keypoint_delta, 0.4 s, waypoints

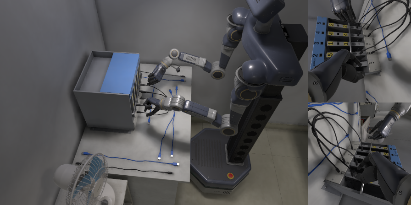R -54 1086 1080, -77 63 6, -10 -2 -99, 3, tips 19 34 125, 16 61 125, 6 44 69, -9 41 61, -22 40 56. L -60 1082 828, -63 74 -22, 37 5 -93, 9, tips 15 -29 124, 15 -64 125, 6 -43 74, -10 -40 66, -22 -39 59. Base. Camera 1234, -1 77 64, 100 2 0

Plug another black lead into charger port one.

R498498495500500501500500491t496496500i498503501m500500505r499500505l500500503 L503499468557507449529508441t500500500i500500500m500500500r500500500l500500500 B500500500
